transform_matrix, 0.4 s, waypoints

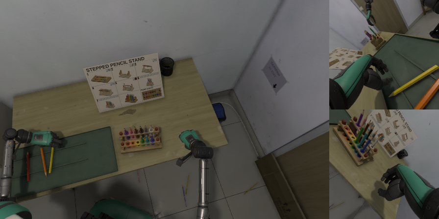R 607 -219 899, 10 -7 -99, 62 78 1, 24, tips 15 27 124, 21 66 125, 4 66 126, -13 67 122, -28 69 110. L 365 431 810, 12 -20 -97, -40 89 -23, 16, tips 15 -31 124, 24 -62 125, 7 -62 125, -10 -40 66, -22 -39 60. Base. Camera 271 -228 1937, 41 16 -90, 37 -93 1
right matrix: -0.776 0.622 0.099 0.607 0.619 0.783 -0.068 -0.219 -0.119 0.009 -0.993 0.899; gripper: 0.024; thumb: 0.015 0.027 0.124; index: 0.021 0.066 0.125; middle: 0.004 0.066 0.126; ring: -0.013 0.067 0.122; little: -0.028 0.069 0.110
left matrix: -0.909 -0.399 0.117 0.365 -0.415 0.888 -0.197 0.431 -0.025 -0.227 -0.973 0.810; gripper: 0.016; thumb: 0.015 -0.031 0.124; index: 0.024 -0.062 0.125; middle: 0.007 -0.062 0.125; ring: -0.010 -0.040 0.066; little: -0.022 -0.039 0.060
base: 0.000 0.000 0.000

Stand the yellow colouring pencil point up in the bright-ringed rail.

right matrix: -0.776 0.623 0.099 0.607 0.619 0.783 -0.068 -0.219 -0.120 0.008 -0.993 0.900; thumb: 0.016 0.027 0.124; ring: -0.012 0.066 0.122
left matrix: -0.888 -0.459 0.021 0.320 -0.453 0.865 -0.215 0.455 0.081 -0.200 -0.976 0.805; ring: -0.010 -0.041 0.065; little: -0.021 -0.039 0.060
